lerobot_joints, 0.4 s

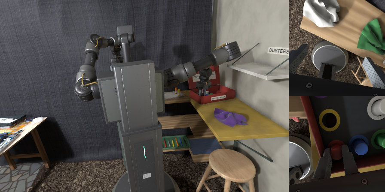R joints 44 121 -62 126 -59 8 106, 221 -609 67, 13 0 -99, -3 -100 0, 21. L joints 135 -8 -123 64 -77 56 155, 554 24 294, 0 0 -100, 0 -100 0, 110. Torso joints 595. Base. Camera -803 112 548, 91 -20 -36, -25 -97 -8
{"right_j1.pos": 43.8, "right_j2.pos": 121.0, "right_j3.pos": -61.6, "right_j4.pos": 125.8, "right_j5.pos": -59.0, "right_j6.pos": 8.2, "right_j7.pos": 105.6, "right_grip.pos": 19, "left_j1.pos": 134.5, "left_j2.pos": -8.3, "left_j3.pos": -122.9, "left_j4.pos": 64.1, "left_j5.pos": -77.1, "left_j6.pos": 56.2, "left_j7.pos": 155.5, "left_grip.pos": 100, "t1.pos": 595.2, "forward.pos": 0.0, "left.pos": 0.0, "turn_left.pos": 0.0}

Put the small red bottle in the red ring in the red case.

{"right_j1.pos": 43.8, "right_j2.pos": 120.9, "right_j3.pos": -61.7, "right_j4.pos": 125.9, "right_j5.pos": -58.9, "right_j6.pos": 8.0, "right_j7.pos": 105.7, "right_grip.pos": 29, "left_j1.pos": 134.5, "left_j2.pos": -8.4, "left_j3.pos": -122.9, "left_j4.pos": 64.1, "left_j5.pos": -77.1, "left_j6.pos": 56.2, "left_j7.pos": 155.5, "left_grip.pos": 100, "t1.pos": 595.2, "forward.pos": 0.0, "left.pos": 0.2, "turn_left.pos": 0.0}
